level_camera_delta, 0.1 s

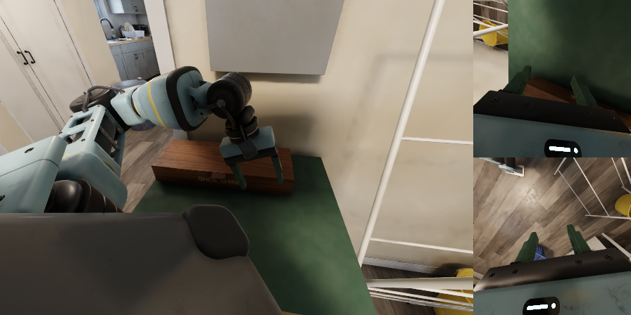R 366 298 -206, 0 100 0, 64 -1 77, 58. L 58 307 325, 34 94 -10, -93 35 12, 80. Base. Head 61 36. Camera 448, 0 59 80, 100 0 0

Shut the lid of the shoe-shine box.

done
